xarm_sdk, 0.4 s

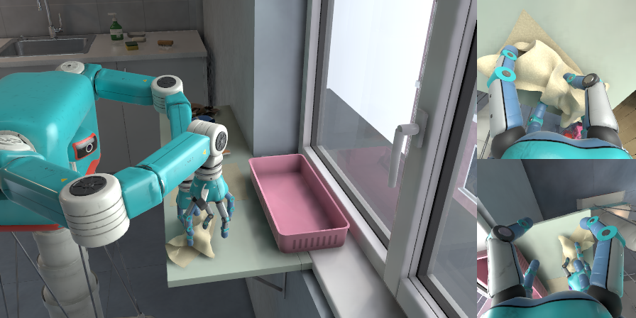R 462 -269 170, 0 0 -100, -57 82 0, 93, tips 0 -53 123, 53 0 123, 0 53 123, -53 0 123. L 421 -94 34, 8 -2 -100, 98 -19 8, 26, tips 0 23 124, 75 0 122, 0 -16 125, -75 0 122. Base. Camera 465 -1093 768, 7 88 -47, 100 -8 -1
right.set_servo_cartesian([461.8, -269.3, 170.1, -180.0, -0.3, -145.5])
right.set_gripper_position(624)
right.move_thumb(0.0, -53.1, 123.1)
right.move_index(52.7, 0.0, 122.9)
right.move_middle(0.0, 52.9, 122.7)
right.move_ring(-52.9, 0.0, 123.2)
left.set_servo_cartesian([421.0, -94.0, 33.8, 175.4, 0.1, 78.8])
left.set_gripper_position(173)
left.move_thumb(0.0, 22.6, 123.5)
left.move_index(75.1, 0.0, 121.8)
left.move_middle(0.0, -16.4, 125.1)
left.move_ring(-74.7, 0.0, 121.7)
base.move(0.0, 0.0, 0.0)

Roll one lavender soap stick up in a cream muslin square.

right.set_servo_cartesian([462.0, -269.6, 169.8, -180.0, -0.3, -145.5])
right.set_gripper_position(625)
right.move_thumb(0.0, -53.3, 122.8)
right.move_index(53.6, 0.0, 123.3)
right.move_middle(0.0, 52.7, 122.8)
right.move_ring(-52.9, 0.0, 123.5)
left.set_servo_cartesian([421.4, -94.5, 34.5, 172.7, 0.1, 79.6])
left.set_gripper_position(74)
left.move_thumb(0.0, 2.4, 113.5)
left.move_index(75.3, 0.0, 121.3)
left.move_middle(0.0, 14.4, 105.4)
left.move_ring(-75.6, 0.0, 122.2)
base.move(-0.1, 0.0, 0.0)
